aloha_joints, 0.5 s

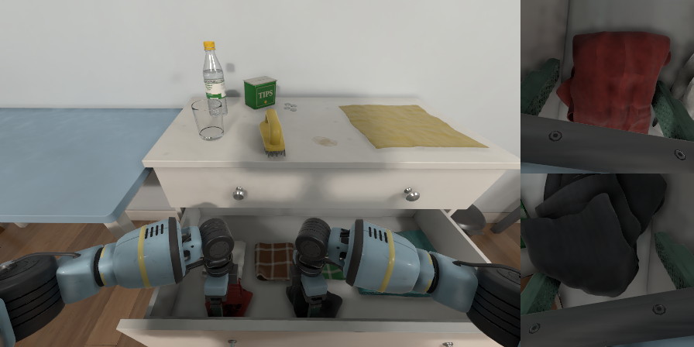R joints 93 29 -82 94 73 -89 -34, 441 -118 542, -27 1 -96, -95 -14 27, 92. L joints 95 26 -86 92 75 -88 -24, 441 102 540, -28 0 -96, 96 0 -28, 91. Torso joints 231. Base. Head 0 40. Camera 252 0 1139, 77 0 -64, 0 -100 0
[1.665, 0.450, -1.505, 1.611, 1.314, -1.528, -0.412, 0.83, 1.615, 0.498, -1.433, 1.645, 1.280, -1.559, -0.588, 0.83, 0.231, 0.000, 0.000, 0.000, 0.001, 0.698]

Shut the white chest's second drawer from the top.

[1.683, 0.457, -1.490, 1.633, 1.332, -1.554, -0.401, 0.83, 1.633, 0.505, -1.417, 1.670, 1.300, -1.586, -0.574, 0.83, 0.231, 0.000, 0.000, 0.000, 0.000, 0.698]
